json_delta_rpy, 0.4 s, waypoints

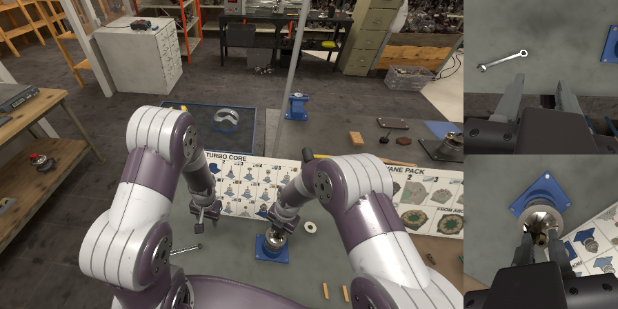R 383 -45 1058, 1 0 -100, 36 93 1, 23. L 331 199 1093, 1 0 -100, 0 -100 0, 46. Base. Camera 20 23 1787, 67 19 -72, 28 -96 0

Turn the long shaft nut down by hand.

{"right": {"position": {"x": 0.1, "y": 0.2, "z": 0.2}, "rotation": {"roll": -0.1, "pitch": 0.2, "yaw": 1.2}, "grip": 0.03}, "left": {"position": {"x": -0.1, "y": -0.3, "z": 0.1}}, "base": {"forward": -0.1, "left": 0.0, "turn_left": 0.0}}
